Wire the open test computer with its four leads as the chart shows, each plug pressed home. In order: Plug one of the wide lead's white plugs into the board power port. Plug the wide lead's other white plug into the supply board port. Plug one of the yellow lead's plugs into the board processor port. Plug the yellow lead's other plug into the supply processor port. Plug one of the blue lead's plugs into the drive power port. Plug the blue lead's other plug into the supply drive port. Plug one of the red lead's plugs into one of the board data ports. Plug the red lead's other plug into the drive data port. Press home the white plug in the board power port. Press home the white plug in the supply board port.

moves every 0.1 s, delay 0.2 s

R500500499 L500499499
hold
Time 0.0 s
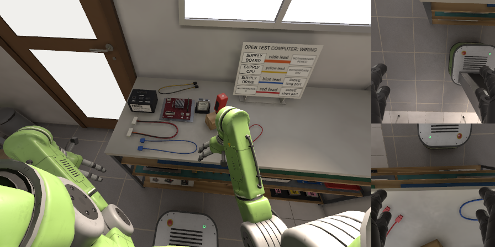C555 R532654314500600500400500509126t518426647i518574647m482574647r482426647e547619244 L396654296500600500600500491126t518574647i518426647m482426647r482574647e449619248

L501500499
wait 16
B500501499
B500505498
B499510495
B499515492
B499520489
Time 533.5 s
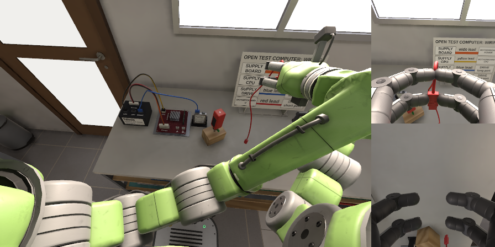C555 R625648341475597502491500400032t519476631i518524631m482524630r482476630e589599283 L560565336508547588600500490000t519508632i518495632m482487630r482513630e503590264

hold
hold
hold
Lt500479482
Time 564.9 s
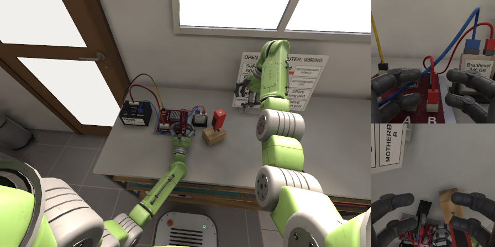C555 R569639380481598496523500403045t518469631i518530631m482531631r482470631e564592308 L495672368510498599599498490031t519524631i518477630m482476630r482524630e448649245

R517493484501496493500 L498494477498500501500
R519493481502496492500 L498490474494501502500
R519492480502495492500 L497487474491503501500
R519492479502495491500 L498485475488504501500
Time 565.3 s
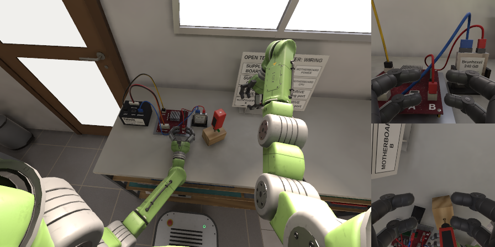C555 R575637375489599497527501404045t518469631i518530631m482531631r482470631e564592304 L494671360510501599599500490030t518523630i518477630m482477631r482523630e444648240

R518493479503494490500 L498485477486504501500
R516494478503494489500 L499484479485504502500
R515494478504494489500 L500484480485504503500
R514494479504494489500 L500484481485504503500
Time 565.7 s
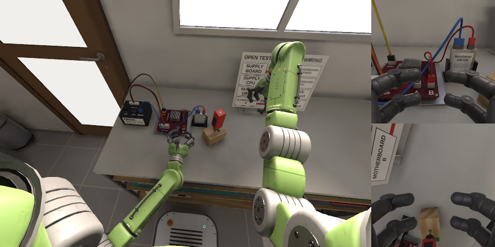C555 R583634367502600502535501406045t518469631i518530631m482531631r482470631e563594296 L494666351515519597599499485030t518523630i518477630m482477631r482523630e437643231

R513495479504494488500 L499483482484505503500e496487492
R512495479505494488500 L499483484485505503500
R510495480505494489500 L501485486486504503500
R508496482504495491500 L501487490488503503500
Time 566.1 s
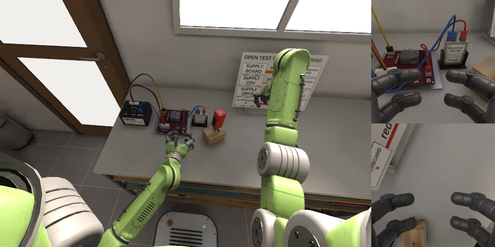C555 R590632359517598509543501410045t518469631i518530631m482531631r482470631e561599285 L494659343519540590598500479030t518523630i518477630m482477631r482523630e433636227

R506497485502496492500 L500489493491503503500
R504498490501498494500 L500492496494502502500
R503499494501499497500 L500496497496501501500
R501499497 L500497499498501500500
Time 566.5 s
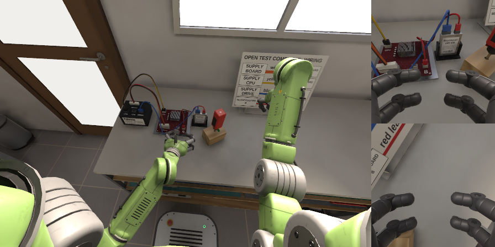C555 R593630352528594516549500413045t518469631i518530631m482531631r482470631e558605276 L494655339521554582597500475030t518523630i518477630m482477631r482523630e434633227

hold
L500499499500500500500
hold
hold
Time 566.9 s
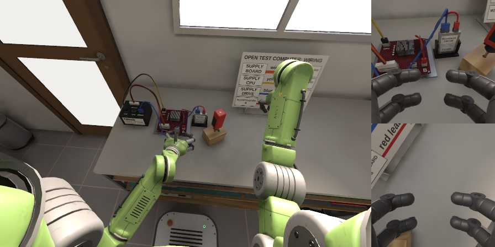C555 R594630351530594517549500413045t518469631i518530631m482531631r482470631e558606274 L494654339522556580596500473030t518523630i518477630m482477631r482523630e435632228

hold
hold
R500500499 L499500500
hold
R500500500
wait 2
